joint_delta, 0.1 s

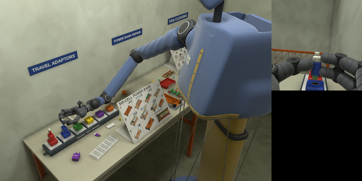R joints 39 51 -77 92 27 7 148, 903 -202 176, 81 59 1, 59 -81 2, 12, tips 0 -19 157, 15 16 159, -15 16 159. Torso joints 918. Base. Camera 648 1022 1134, -15 -83 -54, -98 19 -1

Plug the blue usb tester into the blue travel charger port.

R503500498499494496494488t500511494i500490496m500489494 B500500500
